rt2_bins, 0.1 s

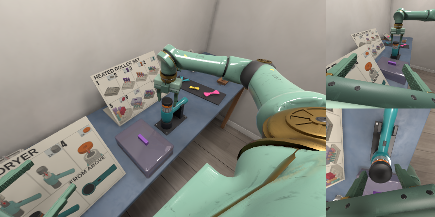R 461 -375 190, 1 1 -100, -87 -50 -1, 67. L 349 83 291, 51 -85 -13, -85 -48 -23, 110. Base. Camera 99 -52 625, 54 -45 -71, -64 -77 0

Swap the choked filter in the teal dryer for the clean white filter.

0 128 128 127 127 128 88 101 128 128 128 128 128 128 0 128 128 128
